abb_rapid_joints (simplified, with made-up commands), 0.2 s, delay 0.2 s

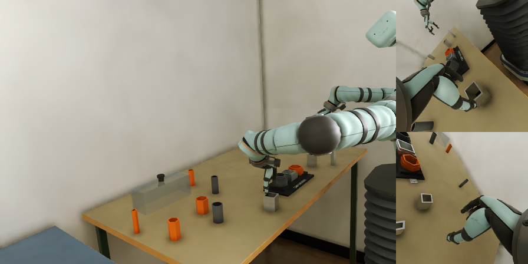R joints 38 81 -20 120 95 -73 40, 496 -287 148, 0 0 -100, 89 46 0, 37, tips 12 5 105, 13 73 105, 5 36 62. L joints 48 91 -49 109 140 -63 -49, 437 306 82, 0 0 -100, -14 99 0, 35, tips 12 -6 105, 13 -72 105, 5 -37 63. Torso joints 177. Base. Camera -73 1208 507, 66 -72 -20, -75 -66 -8
T_ROB_R: MoveAbsJ [38.3,81.0,-20.1,120.1,94.9,-73.2,39.8], v10, fine, tool0;
T_ROB_R: g_MoveTo 37.4;
T_ROB_R: Set_thumb [12.1,4.9,104.7];
T_ROB_R: Set_index [12.8,73.4,105.5];
T_ROB_R: Set_middle [5.4,36.4,61.9];
T_ROB_L: MoveAbsJ [48.0,90.6,-48.8,108.8,140.1,-63.5,-48.9], v10, fine, tool0;
T_ROB_L: g_MoveTo 35.3;
T_ROB_L: Set_thumb [12.5,-6.4,104.6];
T_ROB_L: Set_index [12.6,-72.0,105.3];
T_ROB_L: Set_middle [5.2,-36.5,62.9];
Set_torso [176.8];
Set_base [0.0,0.0,0.0];

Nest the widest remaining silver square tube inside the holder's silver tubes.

T_ROB_R: g_MoveTo 37.8;
T_ROB_R: Set_thumb [12.1,5.0,104.7];
T_ROB_R: Set_index [12.8,74.1,105.5];
T_ROB_R: Set_middle [5.4,36.6,61.7];
T_ROB_L: MoveAbsJ [47.6,90.0,-49.1,108.4,139.3,-63.1,-49.2], v20, fine, tool0;
T_ROB_L: Set_thumb [12.6,-6.0,104.6];
T_ROB_L: Set_index [12.6,-72.2,105.3];
T_ROB_L: Set_middle [5.2,-36.3,62.7];
